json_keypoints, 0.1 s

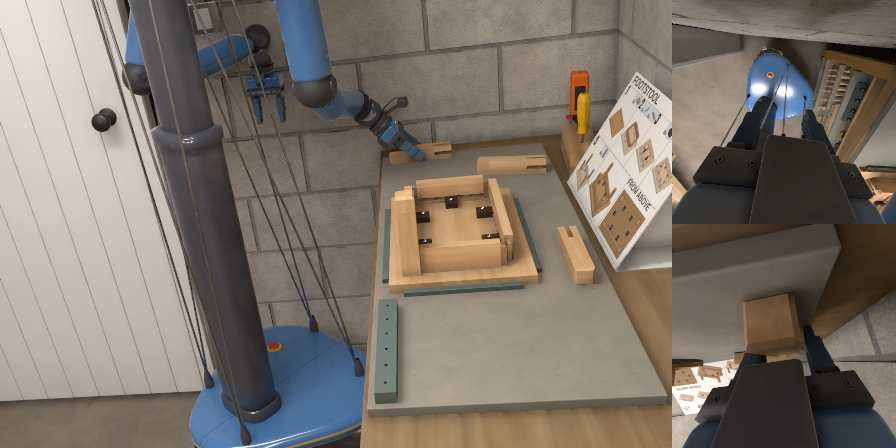R 475 -174 38, 49 -51 -71, 73 68 0, 54. L 241 157 167, 0 0 -100, 57 -82 0, 56. Base. Camera -900 -1380 753, 58 68 -44, 71 -69 -13
{"right": {"points": [416.8, -112.5, 123.3, 448.2, -199.3, 38.2, 502.1, -148.7, 38.5]}, "left": {"points": [241.4, 157.6, 286.6, 262.9, 125.9, 166.6, 219.5, 188.9, 166.6]}, "base": [0.0, 0.0, 0.000]}

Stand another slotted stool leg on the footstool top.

{"right": {"points": [417.0, -112.5, 123.2, 462.9, -185.6, 38.1, 487.6, -162.4, 38.2]}, "left": {"points": [241.5, 157.6, 286.6, 263.1, 125.9, 166.6, 219.7, 188.8, 166.6]}, "base": [0.1, 0.0, 0.000]}
